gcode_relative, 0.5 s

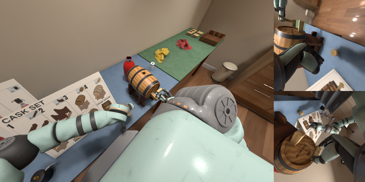R 160 -388 204, 99 -16 -6, 16 99 3, 22, tips 13 15 104, 13 62 105, 5 37 53. L 262 -209 97, 46 5 -89, 18 97 14, 0, tips 18 -37 67, 15 -40 104, 5 -37 63. Base. Head -49 52. Camera 73 -59 625, 36 -47 -81, -75 -66 5

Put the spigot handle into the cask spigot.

T1 G91 G1 X-0.4 Y0.4 Z-7.0 A-0.2 B-0.2 C-1.0 S6.6
T2 G91 G1 X-0.2 Y-1.7 Z-0.5 A0.2 B0.2 C0.2 S0.0
